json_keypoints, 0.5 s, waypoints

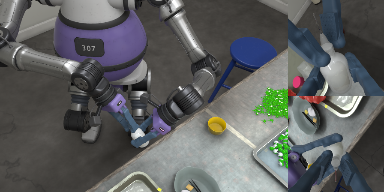R 518 212 163, 17 54 -83, -47 -69 -55, 14. L 526 233 119, 23 -68 -70, -97 -7 -24, 31. Camera 994 308 863, -65 -7 -76, -11 99 0
{"right": {"points": [497.6, 147.3, 262.5, 525.4, 223.9, 172.8, 509.6, 200.3, 154.1]}, "left": {"points": [498.9, 315.0, 202.3, 501.8, 231.5, 112.5, 550.7, 235.2, 124.9]}}

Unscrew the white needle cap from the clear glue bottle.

{"right": {"points": [496.6, 147.3, 263.4, 511.8, 219.8, 168.5, 522.3, 204.7, 160.7]}, "left": {"points": [510.8, 315.0, 204.7, 505.2, 233.6, 114.2, 546.5, 232.9, 122.0]}}
